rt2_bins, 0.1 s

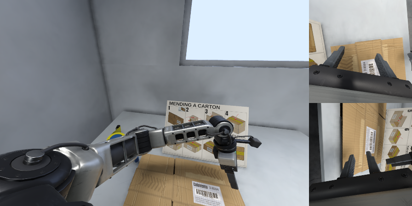R 343 -32 68, 44 63 -64, 37 52 77, 30. L 510 23 100, 8 -41 -91, -98 -19 0, 80. Base. Head 43 25. Camera 109 62 521, 67 62 -42, 68 -73 0

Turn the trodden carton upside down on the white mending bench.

0 128 128 128 128 128 128 185 128 128 128 128 128 128 70 121 128 134 128 128
